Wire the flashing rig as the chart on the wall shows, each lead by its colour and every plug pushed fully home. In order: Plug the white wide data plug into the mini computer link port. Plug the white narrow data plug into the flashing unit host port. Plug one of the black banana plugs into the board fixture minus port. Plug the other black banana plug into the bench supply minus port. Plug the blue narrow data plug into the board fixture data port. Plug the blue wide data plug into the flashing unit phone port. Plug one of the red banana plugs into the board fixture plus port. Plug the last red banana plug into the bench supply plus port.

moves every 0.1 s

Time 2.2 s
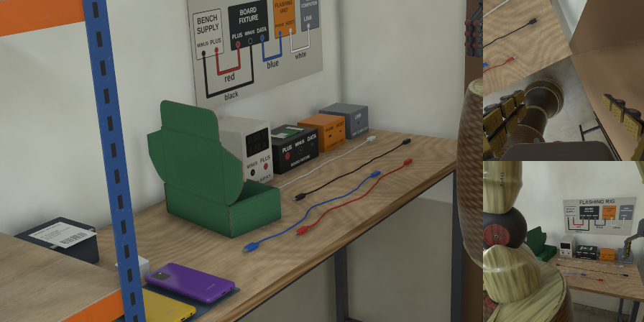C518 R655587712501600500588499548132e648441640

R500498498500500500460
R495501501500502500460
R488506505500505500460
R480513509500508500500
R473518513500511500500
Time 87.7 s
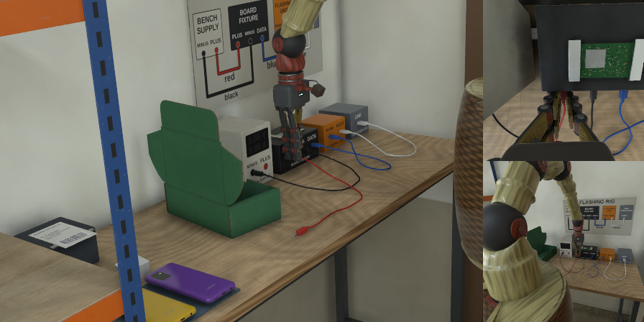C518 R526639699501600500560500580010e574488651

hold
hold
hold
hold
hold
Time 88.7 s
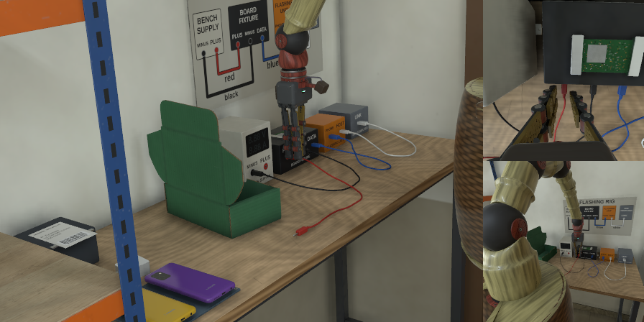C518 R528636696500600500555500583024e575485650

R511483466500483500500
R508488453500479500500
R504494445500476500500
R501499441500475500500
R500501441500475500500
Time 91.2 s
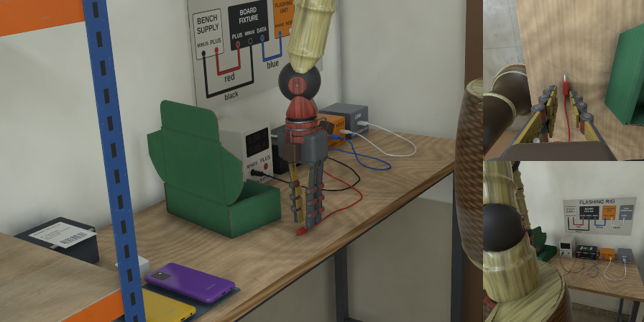C518 R524643605500600500424500564024e561475598

R497501501
R499502501
R501503500
R502504499
R502505499
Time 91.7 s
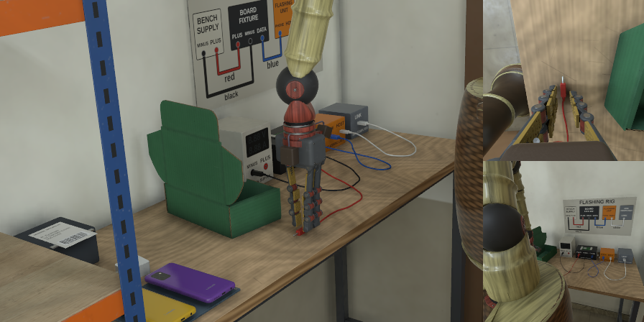C518 R523646605500600500424500564024e560477598

R501505500
R501504500
R501502500
R501501500
R501501500
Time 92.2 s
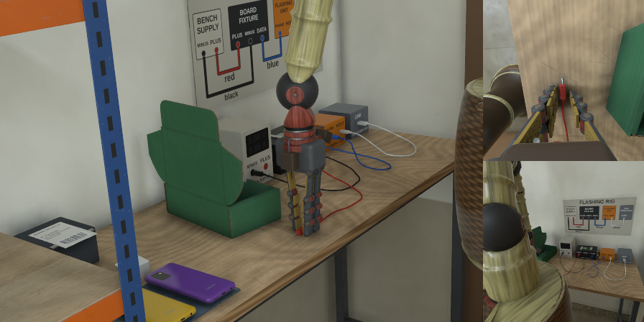C518 R523648605500600500424500564024e559480599

R501501500
R501498500
hold
hold
R502499499
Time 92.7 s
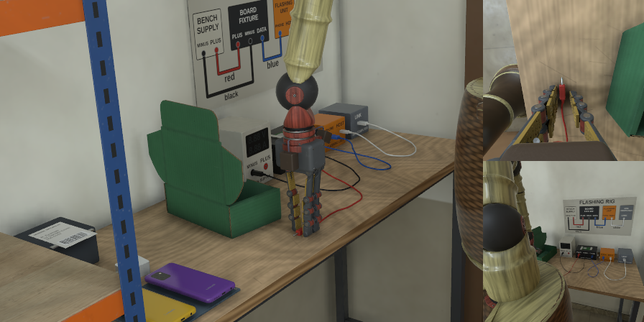C518 R523648605500600500424500564024e559480599

hold
hold
R502498499500500500476
hold
hold
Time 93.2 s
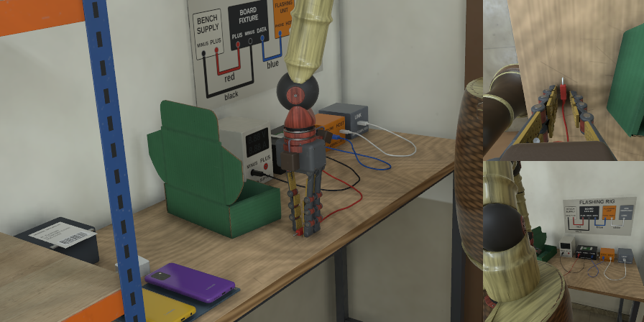C518 R523648605500600500424500564024e559480598

hold
hold
hold
hold
hold
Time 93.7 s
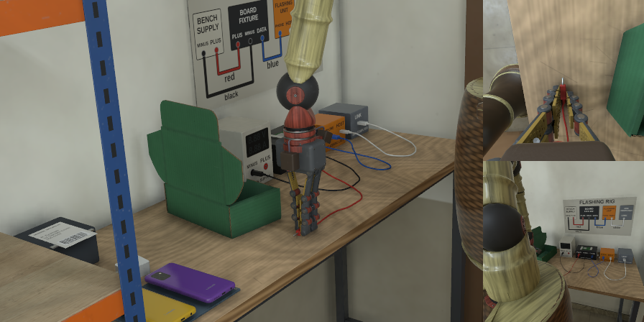C518 R523648605500600500424500565011e559480598

hold
hold
R501489500500505500500
R501479501500510500500
R500468503500514500500
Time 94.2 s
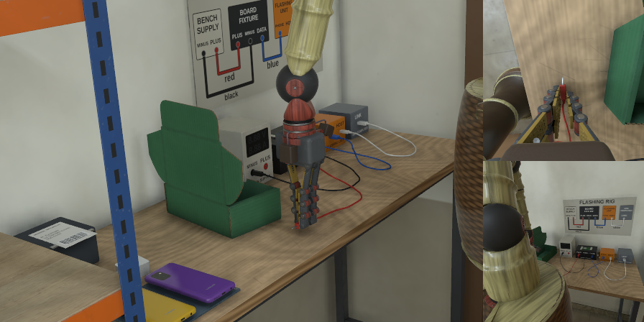C518 R523643605500600500430500571010e560477598

R501464507500517499500
R499464516500519499500
R498470526500520499500
R496479534500520500500
R496487539500520500500
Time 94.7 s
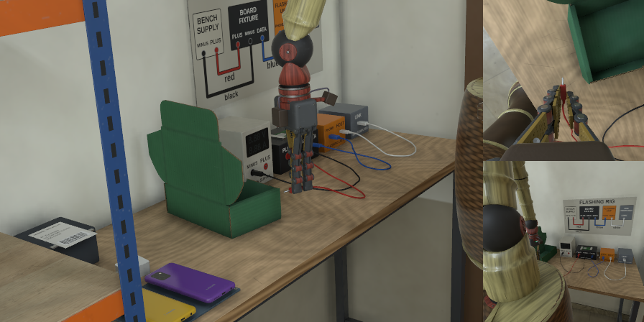C518 R522629615500600500455500589010e568466603

R495493541500520500500
R496496541501520500500
R496498541501520500500
R496498540501519500500
R496498541501519500500
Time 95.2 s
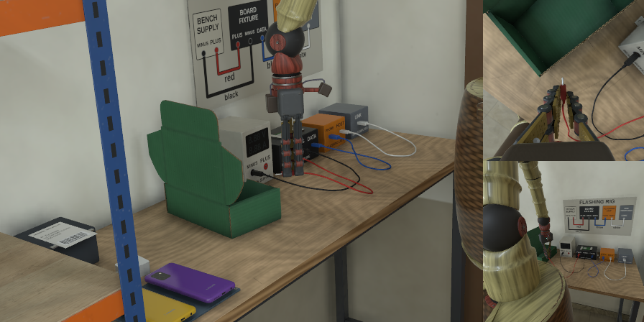C518 R520628639500600499492501600010e569468616

R496498541501520500500
R496499541501520500500
R495499541501520500500
R496499541500520500500
R496499541500520500500
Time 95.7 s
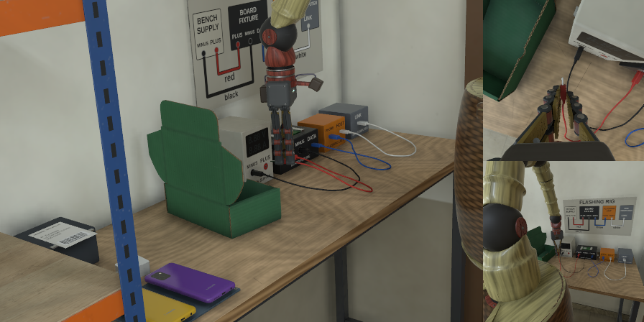C518 R518628661501600499528501596010e570472628

R496503540501519500500
R496507538501519500500
R497515530501518500500
R498520521501516501500
R500520510501512501500
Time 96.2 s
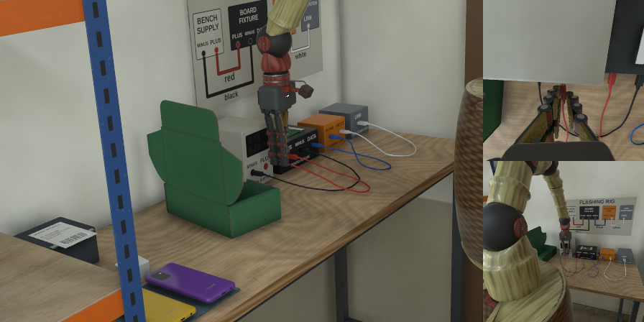C518 R516636677501600499557500582010e568481638

R502515503501508501500
R502507500501504500500
hold
hold
R501498499
hold
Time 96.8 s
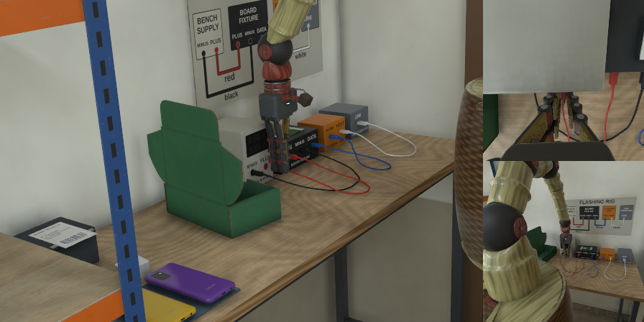C518 R517639677501600500561500579010e567485639

R500498500500502501500
R498497501
R498497501500502500500
R497498502
R497499503500500500500
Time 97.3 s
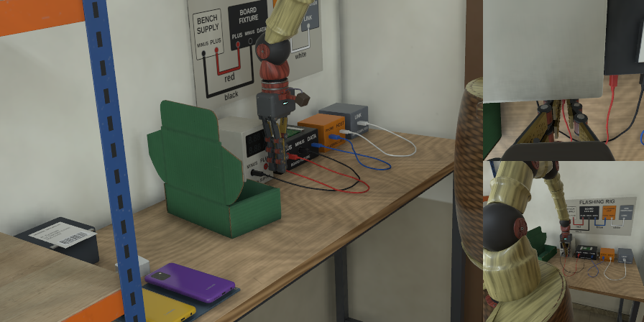C518 R515639678501600500563500578010e567485640

R496498503
R497498503
R497498503
R497498503
R496497503
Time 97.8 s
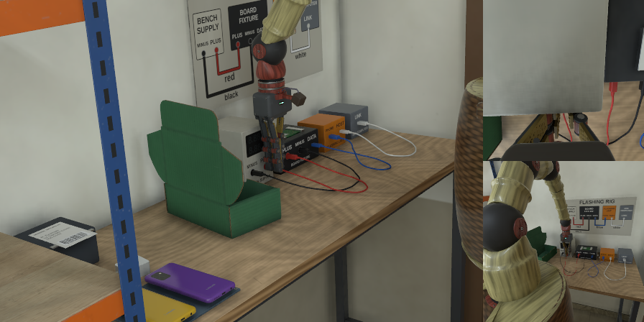C518 R513639679501600499563500578010e566487640

R495497504
R494496505
R494495505
R493495506
R492494507
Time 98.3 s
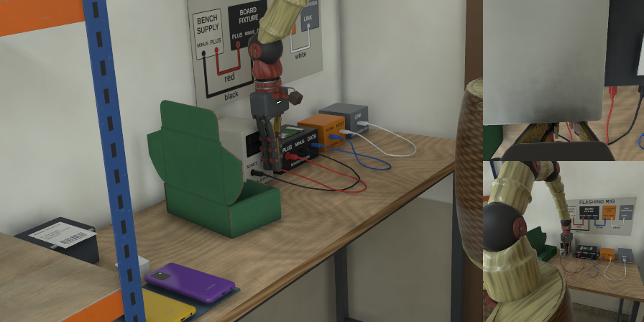C518 R512639680502600499563500578010e565488641

R491494507
R491494507
hold
R502498499499500498500
R502498499500501499500
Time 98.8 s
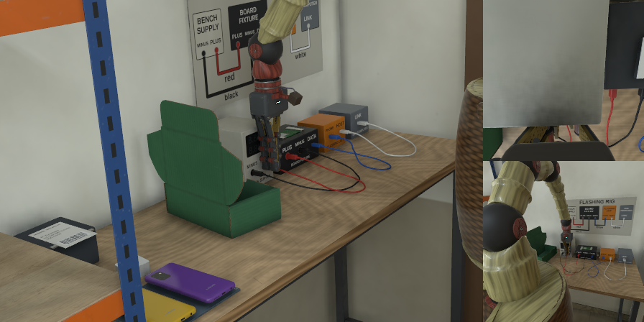C518 R511639681501600499562500578010e565488641

hold
hold
R502498499500500500500
hold
R502498499500500501500
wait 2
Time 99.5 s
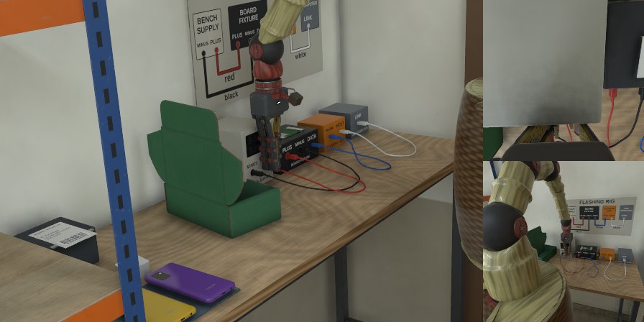C518 R511639681500600500563500578010e565487641

R503497499
hold
hold
R502498499
hold
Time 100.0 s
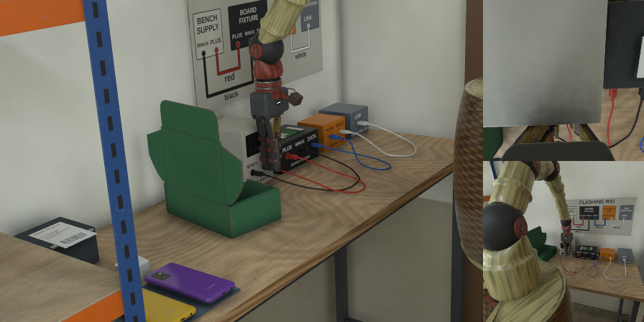C518 R511639681500600500563500578010e566487641

hold
hold
R501498500
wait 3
R501498499500500500524
hold
hold
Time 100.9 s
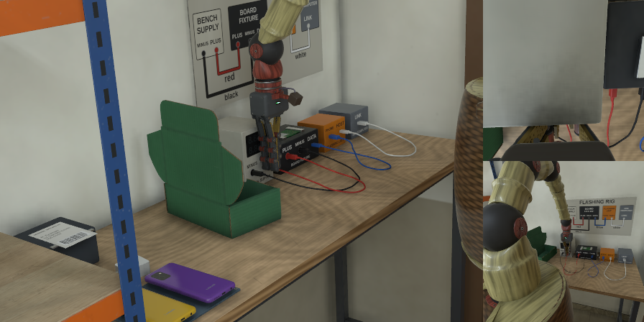C518 R511639681500600500563500578010e565488641

hold
hold
R502498500
hold
hold
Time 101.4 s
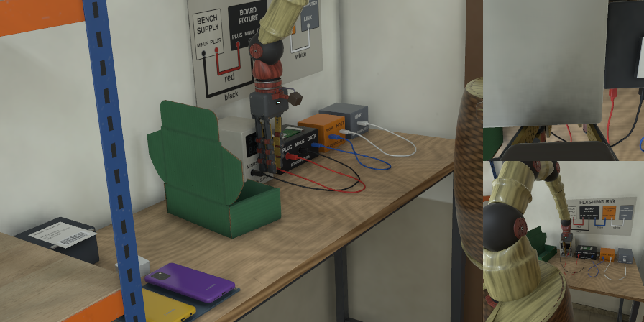C518 R511639681500600500563500578034e565488641

R502496500
R505486500
R510475501
R518466504
R527464508500500500532
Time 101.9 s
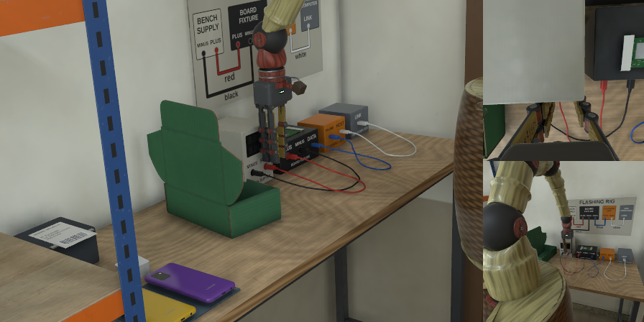C518 R514632681500600500563500578034e569480640

R534463511
R538465513
R539466513
R538467512
R534470511
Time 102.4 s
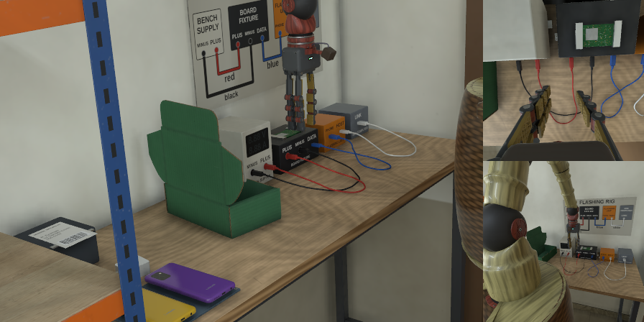C518 R533613687499600500563501578053e584464639

R529474510
R522481507
R516487505
R509493502
hold
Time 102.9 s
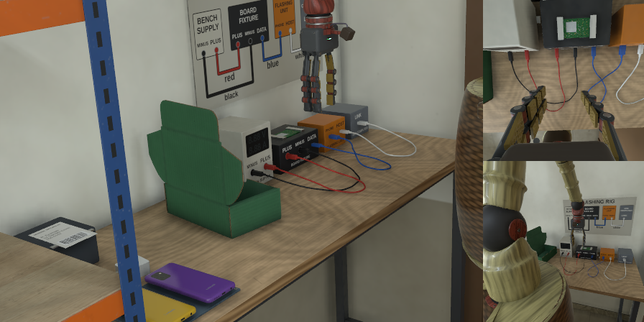C518 R544605690500600500563500578066e592458638

hold
hold
hold
hold
hold
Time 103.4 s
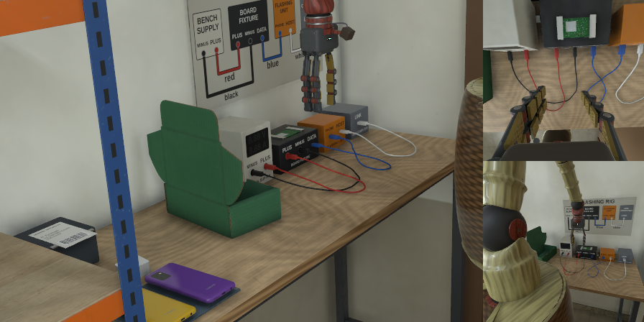C518 R544605690500600500563500578066e592458638

hold
hold
hold
hold
hold
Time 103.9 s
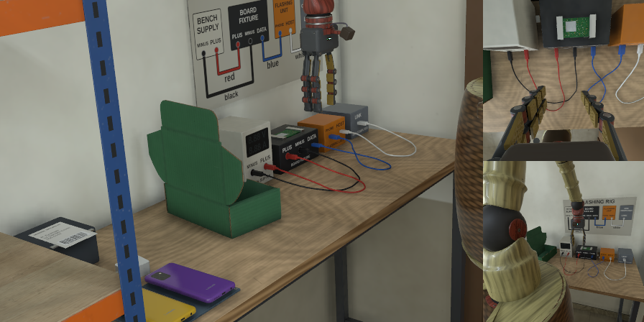C518 R544605690500600500563500578066e592458638

done
